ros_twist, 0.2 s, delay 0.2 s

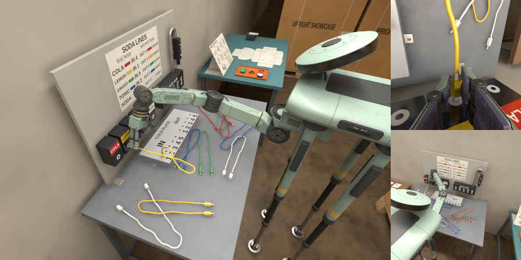R 770 457 204, 2 42 -91, -21 89 40, 15. Base. Camera 142 889 915, 41 -62 -66, -84 -54 -1

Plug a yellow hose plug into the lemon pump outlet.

twist: {linear: {x: 0.034, y: 0.008, z: -0.002}, angular: {x: 0.00, y: -0.07, z: -0.02}}
gripper: {position: 0.000}
cmd_vel: {linear: {x: 0.000, y: 0.000}, angular: {z: 0.00}}
